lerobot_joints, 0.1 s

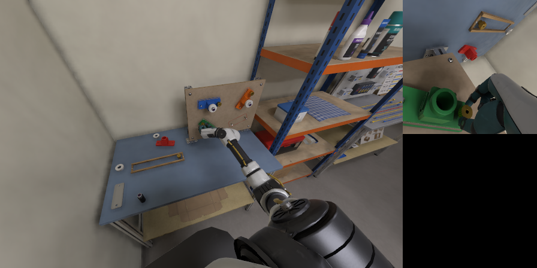R joints 16 32 88 69 -37 -151, 634 -388 1013, 98 -21 0, 19 87 -46, 10, tips 16 28 125, 16 62 126, 6 45 70, -9 41 62, -22 40 57. Torso joints 434. Base. Head -30 42. Camera 65 -46 1544, 64 -37 -67, -50 -87 0
{"j1.pos": 16.1, "j2.pos": 31.7, "j3.pos": 87.6, "j4.pos": 69.2, "j5.pos": -37.3, "j6.pos": -150.8, "grip.pos": 10, "thumb_x.pos": 16.0, "thumb_y.pos": 28.2, "thumb_z.pos": 125.0, "index_x.pos": 16.4, "index_y.pos": 61.6, "index_z.pos": 125.6, "middle_x.pos": 6.5, "middle_y.pos": 44.8, "middle_z.pos": 70.4, "ring_x.pos": -9.4, "ring_y.pos": 40.8, "ring_z.pos": 62.5, "little_x.pos": -21.6, "little_y.pos": 40.0, "little_z.pos": 56.8, "t1.pos": 434.2, "forward.pos": 0.0, "left.pos": 0.0, "turn_left.pos": 0.0, "pan.pos": -29.9, "tilt.pos": 41.9}

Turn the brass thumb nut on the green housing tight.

{"j1.pos": 16.0, "j2.pos": 31.8, "j3.pos": 87.5, "j4.pos": 69.2, "j5.pos": -37.2, "j6.pos": -150.8, "grip.pos": 12, "thumb_x.pos": 16.4, "thumb_y.pos": 25.2, "thumb_z.pos": 124.0, "index_x.pos": 15.0, "index_y.pos": 66.1, "index_z.pos": 125.6, "middle_x.pos": 6.5, "middle_y.pos": 44.7, "middle_z.pos": 69.6, "ring_x.pos": -9.5, "ring_y.pos": 40.9, "ring_z.pos": 62.1, "little_x.pos": -21.5, "little_y.pos": 40.0, "little_z.pos": 56.9, "t1.pos": 434.2, "forward.pos": 0.0, "left.pos": 0.0, "turn_left.pos": 0.0, "pan.pos": -29.8, "tilt.pos": 41.9}
